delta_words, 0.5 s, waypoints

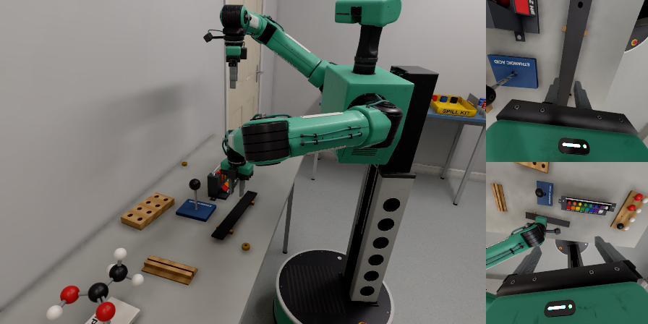R -29 233 1102, 0 100 0, 3 0 100, 110. L -13 610 961, 0 100 0, 91 0 -41, 29. Base. Camera 722, 1 45 89, 100 -2 0

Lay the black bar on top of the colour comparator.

R left 100 up 68 away 79 tipaway 0 L right 1 down 97 open 29 B500500500
